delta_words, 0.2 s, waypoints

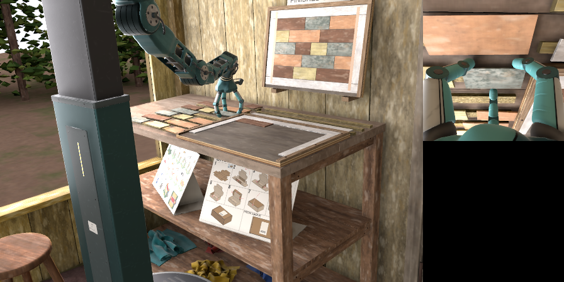R 39 434 1838, 0 100 0, 20 0 -98, 79, tips 0 -48 152, 42 24 152, -42 24 152. Base. Camera 452, -2 29 96, 100 8 0

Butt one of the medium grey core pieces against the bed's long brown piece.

R right 0 close 7t500505500i495497500m505497500 B500500500
